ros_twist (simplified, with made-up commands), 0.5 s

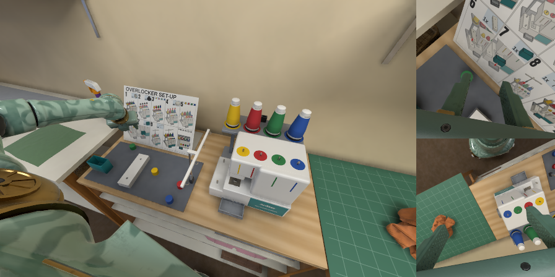R 323 -129 644, 0 0 -100, 0 100 0, 110. L 436 640 161, 35 36 -87, 71 -71 -1, 42. Base. Head 30 45. Camera 127 41 646, 62 35 -70, 50 -87 0

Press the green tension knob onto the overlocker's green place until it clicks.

right_twist: {linear: {x: 0.000, y: 0.000, z: 0.000}, angular: {x: 0.00, y: 0.00, z: 0.00}}
right_gripper: {position: 0.110}
left_twist: {linear: {x: -0.026, y: 0.067, z: -0.146}, angular: {x: 0.00, y: 0.00, z: 0.04}}
left_gripper: {position: 0.042}
cmd_vel: {linear: {x: 0.000, y: 0.000}, angular: {z: 0.000}}
head: {pan: 0.00, tilt: 0.00}
